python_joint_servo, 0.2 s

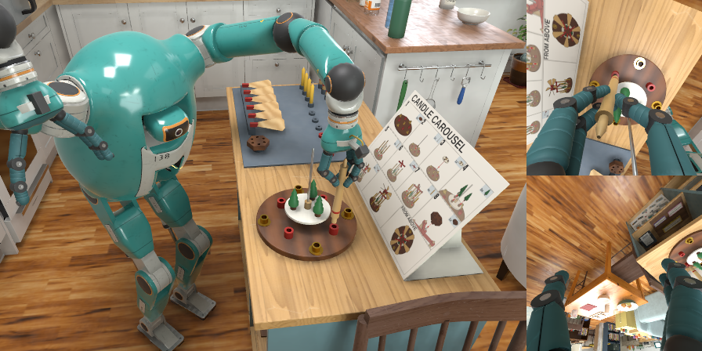R joints 97 127 -39 124 122 -93 -57, 334 -387 339, 34 0 -94, 0 100 0, 126, tips 0 -75 146, 12 74 147, -12 74 147. L joints 129 32 -99 52 -65 86 -79, 627 53 183, 6 4 -100, -54 -84 -6, 0, tips 0 8 144, 12 -13 146, -12 -2 144. Torso joints 425. Base. Camera 901 -633 728, -46 66 -60, 82 58 1
right.servo_j([1.689, 2.220, -0.673, 2.164, 2.123, -1.625, -0.995])
right.gripper.move(0.126)
right.move_thumb(0.000, -0.075, 0.146)
right.move_index(0.012, 0.074, 0.147)
right.move_middle(-0.012, 0.074, 0.147)
left.servo_j([2.243, 0.562, -1.732, 0.906, -1.139, 1.498, -1.385])
left.gripper.move(0.000)
left.move_thumb(0.000, 0.008, 0.144)
left.move_index(0.012, -0.013, 0.146)
left.move_middle(-0.012, -0.002, 0.144)
torso.move(0.425)
base.move(0.000, 0.000, 0.000)

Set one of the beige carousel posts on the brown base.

left.servo_j([2.239, 0.568, -1.733, 0.917, -1.143, 1.489, -1.380])
left.move_thumb(0.000, -0.010, 0.134)
left.move_index(0.012, 0.013, 0.131)
left.move_middle(-0.012, -0.006, 0.146)
